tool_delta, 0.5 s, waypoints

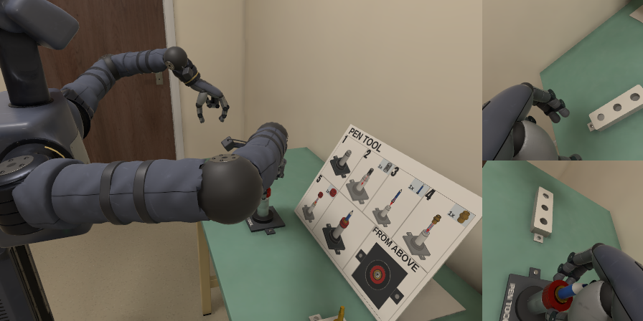R 66 465 791, 0 100 0, 11 0 99, 32, tips 15 22 124, 25 69 125, 5 69 125, -10 43 56, -22 42 51. L -96 348 1066, 0 100 0, -95 0 -30, 50, tips 15 -14 124, 24 -79 126, 6 -79 125, -10 -40 66, -21 -39 59. Base. Camera 564, 0 43 90, 100 -1 0

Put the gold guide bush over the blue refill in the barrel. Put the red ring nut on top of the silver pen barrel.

R500500501501500585485t502520495i498490497m500490497r500500500l500500500 L500499500t500500499i500500500m500500501r500500499l500500500 B500500500
